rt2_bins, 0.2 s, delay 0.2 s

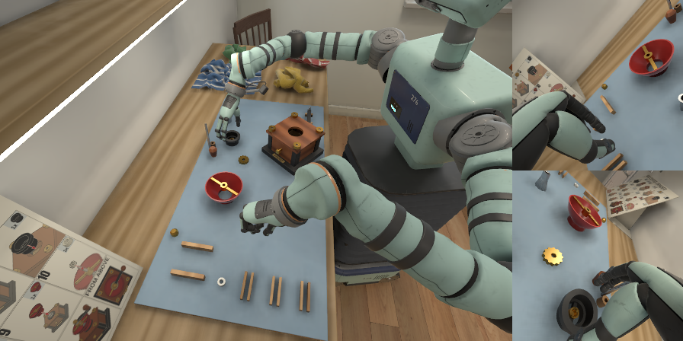R 621 -85 63, 0 0 -100, 64 76 0, 69, tips 12 -1 105, 20 80 105, 6 80 105. L 568 323 141, -2 1 -100, -97 25 3, 5, tips 13 -26 104, 13 -52 105, 5 -37 63. Camera 598 555 594, -6 -65 -76, -100 9 0

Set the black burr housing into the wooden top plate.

0 127 128 120 128 128 128 55 128 130 128 128 124 128 128 125 128 128 128 128 128 128 128 237 128 128 128 128 128 128 128 128 128
